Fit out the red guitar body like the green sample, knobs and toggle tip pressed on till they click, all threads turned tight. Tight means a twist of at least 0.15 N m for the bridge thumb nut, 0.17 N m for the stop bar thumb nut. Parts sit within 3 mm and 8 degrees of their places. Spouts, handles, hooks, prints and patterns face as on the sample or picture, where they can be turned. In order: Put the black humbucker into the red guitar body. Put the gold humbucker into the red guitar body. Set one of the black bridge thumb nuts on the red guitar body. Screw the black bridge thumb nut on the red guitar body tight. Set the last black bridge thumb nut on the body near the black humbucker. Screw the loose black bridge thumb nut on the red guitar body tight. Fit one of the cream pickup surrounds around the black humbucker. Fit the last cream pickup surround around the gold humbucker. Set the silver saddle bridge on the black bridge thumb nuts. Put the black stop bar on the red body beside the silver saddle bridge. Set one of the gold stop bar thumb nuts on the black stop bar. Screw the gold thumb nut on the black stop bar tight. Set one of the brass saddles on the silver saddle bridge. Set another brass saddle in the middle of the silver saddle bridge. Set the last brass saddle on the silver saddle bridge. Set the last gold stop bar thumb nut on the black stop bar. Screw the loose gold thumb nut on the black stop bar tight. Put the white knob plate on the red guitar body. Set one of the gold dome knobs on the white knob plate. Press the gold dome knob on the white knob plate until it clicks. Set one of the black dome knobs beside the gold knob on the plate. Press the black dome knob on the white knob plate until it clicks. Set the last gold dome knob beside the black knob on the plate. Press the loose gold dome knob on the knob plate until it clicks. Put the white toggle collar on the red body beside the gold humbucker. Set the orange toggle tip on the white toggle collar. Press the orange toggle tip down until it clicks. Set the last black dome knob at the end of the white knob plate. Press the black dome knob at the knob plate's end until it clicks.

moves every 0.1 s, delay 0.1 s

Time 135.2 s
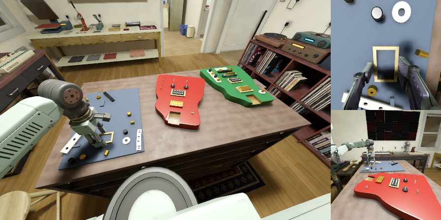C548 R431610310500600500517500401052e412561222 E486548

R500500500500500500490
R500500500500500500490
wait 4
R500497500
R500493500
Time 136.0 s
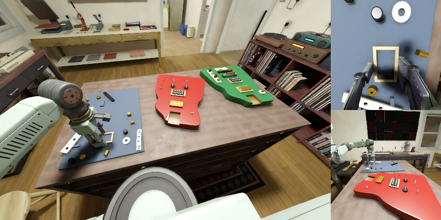C548 R431610310500600500517500401051e412561222 E486548

R503483502
R507474504500501500500
R518469510500502501500
R530468516500503500500
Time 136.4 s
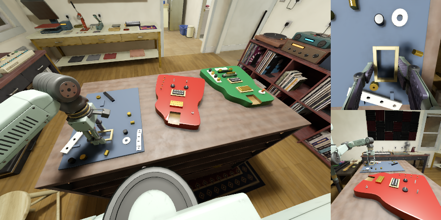C548 R433603311500600500516500401051e412558224 E486548

R539474521499505500500
R544481524500506500500
R546491525500505500500
R545497524500505499500
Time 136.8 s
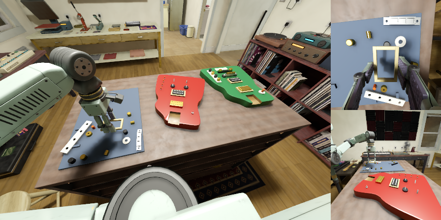C548 R447592319499600500510500400051e412548238 E486548

R545500524500506499500e505485542
R546500524501506499500
R546500524501505499500e508496550
R545500524501505499500e508506555
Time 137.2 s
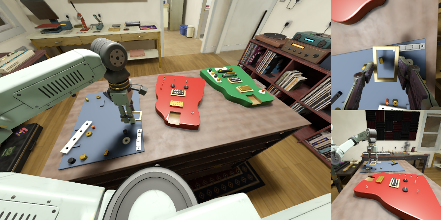C548 R466591329500600500502500400051e414541256 E486548

R545501525500505499500e512503554
R545501524500505500500
R546500524501506500500e520500551
R545500524501506500500e521509552
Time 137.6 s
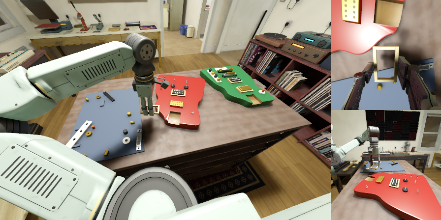C548 R486591339500600499495499400051e420541278 E486548

R544500524501505499500e525506548
R545500524500505500500
R543499523501505500500
R538500520501505500500
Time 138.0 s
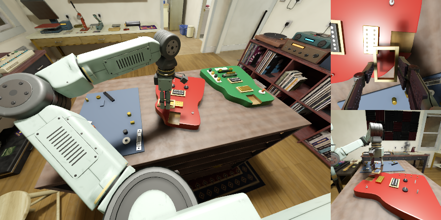C548 R504591349500600499487499401051e430542299 E486548

R526500514
R514500508500502499500
R505500503
hold
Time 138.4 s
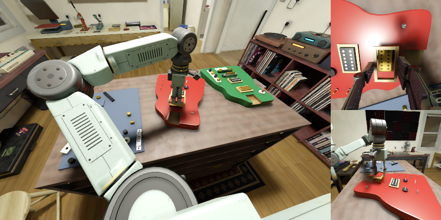C548 R516591355500600500482500402051e439541308 E486548

hold
hold
R498502500
R497505500
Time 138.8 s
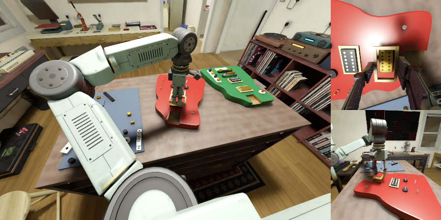C548 R516591355500600500482500402051e440542309 E486548

R497508500
R498511501
R500513501
R500514500
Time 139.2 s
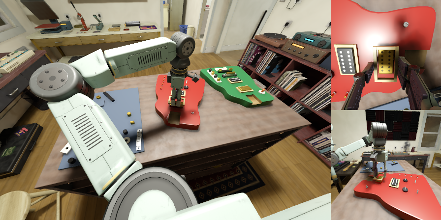C548 R515595355500600500482500402051e439543308 E486548

R500514499501500500500
R500513500
R500510500
R500505500
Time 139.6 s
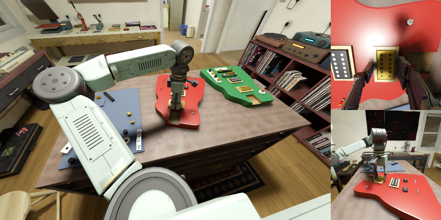C548 R515601355500600500482500402051e438545309 E486548

R500502500
hold
hold
R500502500500500500510
R500502500500500500508
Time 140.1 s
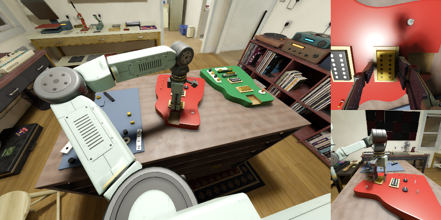C548 R515601355500600500482500402052e438546309 E486548

hold
hold
R500498500
R500493500
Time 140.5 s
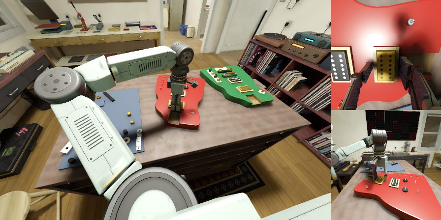C548 R515601355500600500482500402060e438546309 E486548

R500487500
R499483500
R497485497500503500500
R492492492500506500500
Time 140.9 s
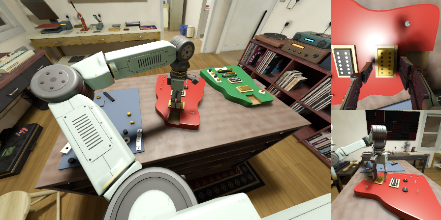C548 R515596355500600500481500402060e438544309 E486548

R487498485500511500469
R481500479500516500500
R477500476500520500500
R475500475499520500500
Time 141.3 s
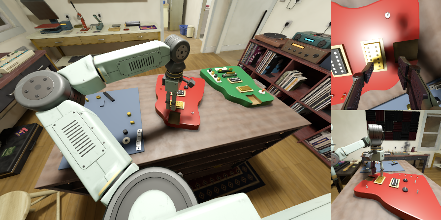C548 R509595348500600501464501407050e433545304 E486548

R475501474499520501500
R477501475499520501500
R476500474500521500500
R476500475500520500500e481504468
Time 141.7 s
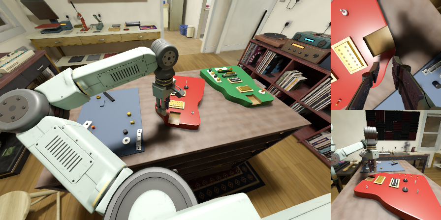C548 R499595338500600501438500421029e423551294 E486548

R475500474499520500500e483499464
R477500475499520501500e485501466
R476500475499521501500e486500463
R476500475500521500500e487500460
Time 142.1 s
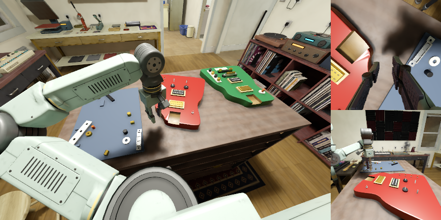C548 R489595327500600501418500443029e416553280 E486548

R476501474499520500500e489498457
R476504474499520500500e490503457
R476508475499520501500e493503457
R478511476500519500500e495507458
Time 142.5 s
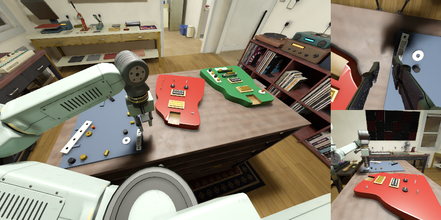C548 R479596316500600500405500469029e411553262 E486548

R482511481500515500500e497505463
R487507487500510500500e501499474
R494502494499505501500e501495487
Re501495496
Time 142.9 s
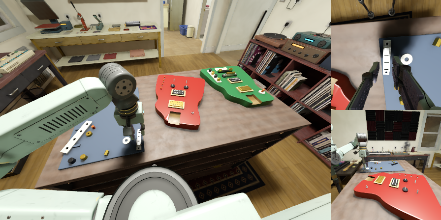C548 R472600310500600501401500487029e409555247 E486548

hold
R500500501500500500500
hold
R500501500
R500503500
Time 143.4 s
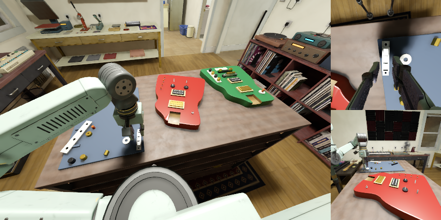C548 R472600309500600500401500488029e410554246 E486548

R500507500
R500513500
R500517500
R500519500
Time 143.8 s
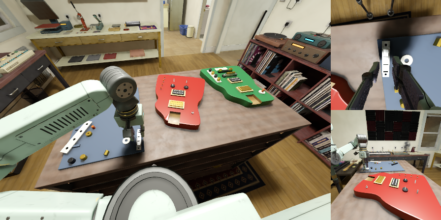C548 R472602309500600500401500488029e409556246 E486548

R500516500
R500510500
R500504500
hold
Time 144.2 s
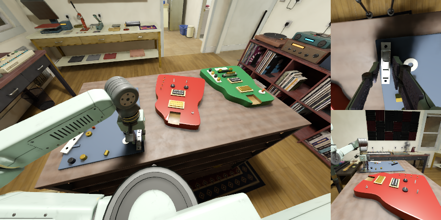C548 R472609309500600500401500488029e408559246 E486548

hold
R500500500500500500471
hold
hold
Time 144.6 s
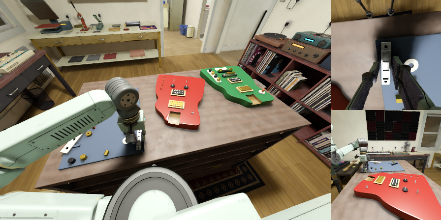C548 R472609309500600500401500488027e408559246 E486548

hold
hold
hold
hold
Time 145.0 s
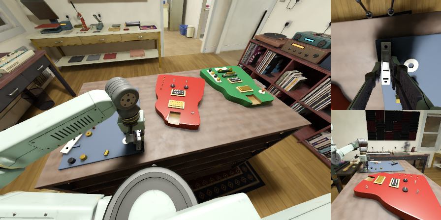C548 R472609309500600500401500488019e408559246 E486548

hold
R500497500
R500492501
R502481504500498500500
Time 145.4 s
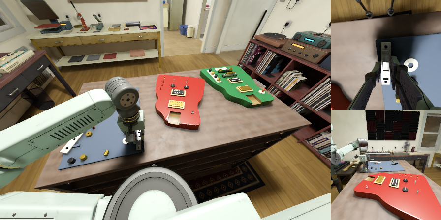C548 R472608309500600500401500488019e408559246 E486548

R505471509500496500500
R513466521500491500500e509468524
R520466533500486500500e514461537
R524476540500483500500e517466545
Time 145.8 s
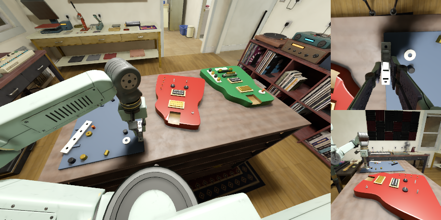C548 R476597315500600500402500479019e411551251 E486548

R526485544500482499500e515484553
R527494545501481499500e516494555
R527498546501480500500e516503556
R527500544501481500500e520500550
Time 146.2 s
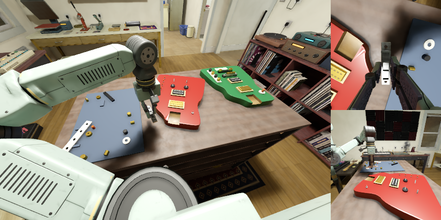C548 R486591333500600499411500454019e417542273 E486548

R527501544501481500500e523497546
R526501544501481500500e524503545
R526500545501481500500e526506544
R526501545501481500500
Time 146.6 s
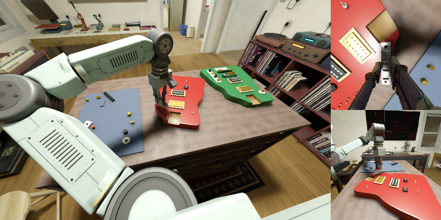C548 R498591352500600499427500432019e427542293 E486548

R526501544501481500500
R527500545501480500500
R527501546501480500500
R526501545501481500500
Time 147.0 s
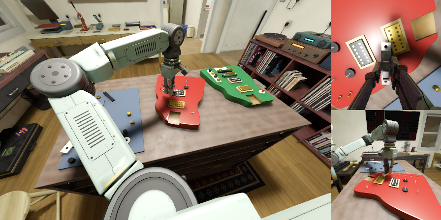C548 R509590370500600499449499414019e441541309 E486548

R526501544501481500500
R524501542501482500500
R522501539501483500500
R515501528501488500500
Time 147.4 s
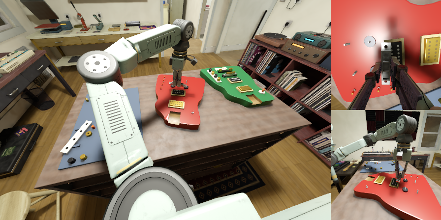C548 R520590388500600499473499404019e457541321 E486548

R509501516501493500500
hold
R500501502
hold
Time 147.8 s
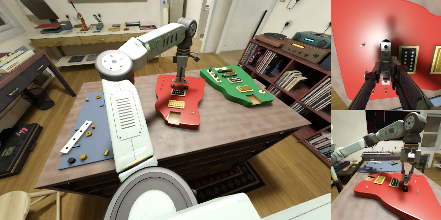C548 R523590394500600500482500402019e466542326 E486548

hold
hold
R499503499
R499506499
R500509500
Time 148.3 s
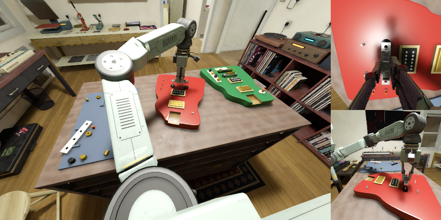C548 R523591394500600500482500402019e466542326 E486548

R500511500
R500513500
R499513500
R500510500
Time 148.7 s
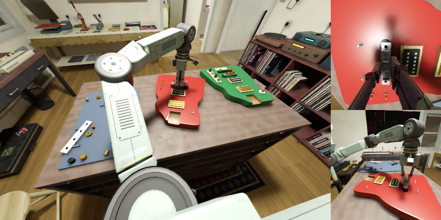C548 R523596394500600500482500402019e464544326 E486548

R500506500
hold
hold
R500502500500500500510
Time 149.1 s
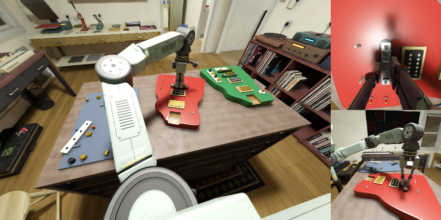C548 R523598394500600500482500402019e464546326 E486548

R500502500500500500507
hold
hold
R500497500
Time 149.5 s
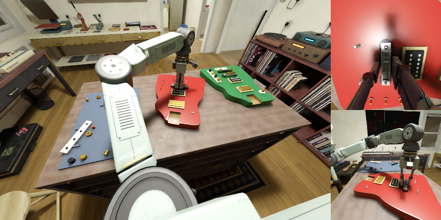C548 R523599394500600500482500402026e464546326 E486548

R500492500
R500488500
R500485500
R493487499500501500500
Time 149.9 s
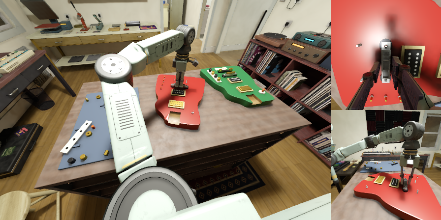C548 R523596394500600500482500402026e464545326 E486548

R480493497500503500500
R464498494500505500500
R452500492500506500500
R445500491500507500494
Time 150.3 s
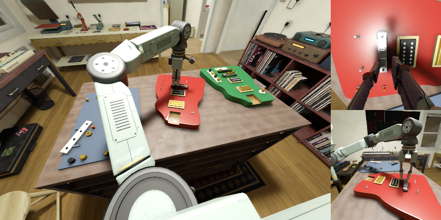C548 R515593393500600500478500402026e459543323 E486548

R442500491500508500500
R442500491500508500500
R443500491499508500500
R443500491499508500500
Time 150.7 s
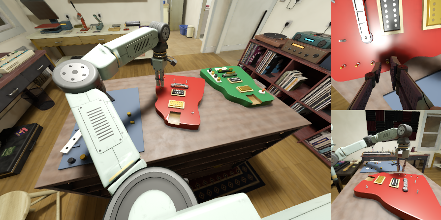C548 R492592389500600501468501405020e444544313 E486548

R443500491500508500500
R444500491500508501500e477502476
R443500491500508501500e480501477
R442500491499508501500
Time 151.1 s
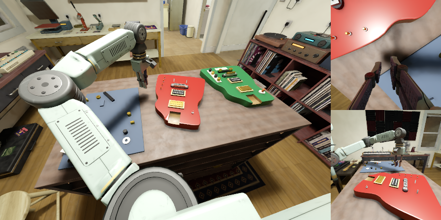C548 R468593386501600501457501410020e432546303 E486548

R443501491499507500500
R444501491500507500500
R444500491500508501500
R443499491500508501500
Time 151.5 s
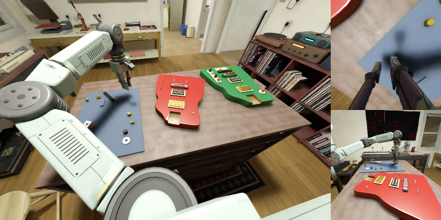C548 R444593382501600500447500415020e425548295 E486548

R444500491500508500500
R442501491500508500500
R443500491500508501500
R443501491500507501500
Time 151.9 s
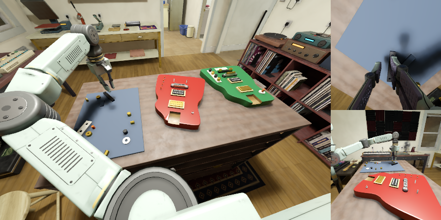C548 R421593378501600500437501422020e421550290 E486548

R443504491500507501500
R445510492500508501500
R449515493500508501500
R459516494500506501500
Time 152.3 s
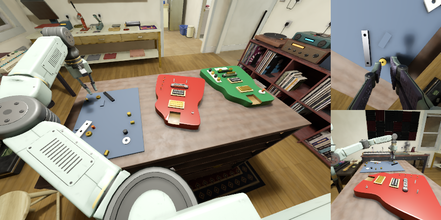C548 R397594374501600500429500429020e420553289 E486548

R474512496
R489506499
R497502501500501501500
hold
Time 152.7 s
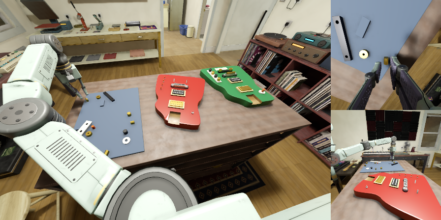C548 R385599372500600500426500433020e420556291 E486548

hold
hold
R500501500
R500503500
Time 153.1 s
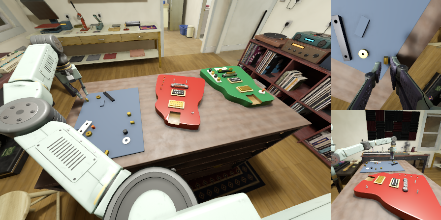C548 R384600373500600500425500434020e420556292 E486548

R500509500
R500514500
R500517500
R500516500
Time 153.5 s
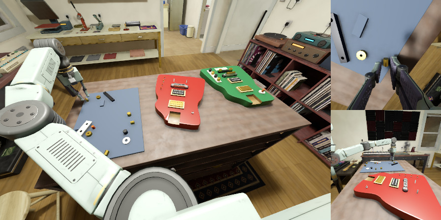C548 R384604373500600500425499434020e420557291 E486548

R500511500
R500505500
R500502500501500500500
hold
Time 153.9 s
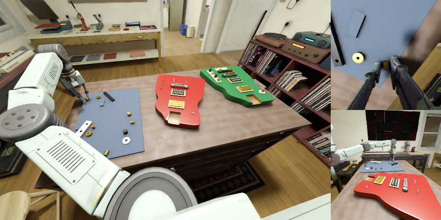C548 R384608373500600500425500434020e418560290 E486548

hold
hold
R501500501500500500480
hold
R500500500
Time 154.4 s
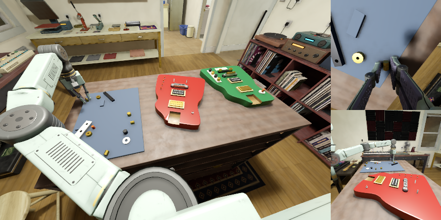C548 R384608373500600500425500434020e418560289 E486548

hold
hold
hold
hold
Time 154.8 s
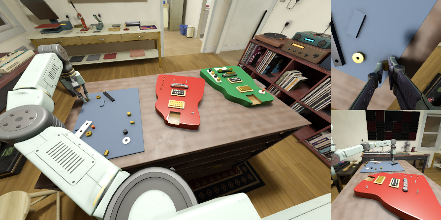C548 R384608373500600500425500434011e418560289 E486548

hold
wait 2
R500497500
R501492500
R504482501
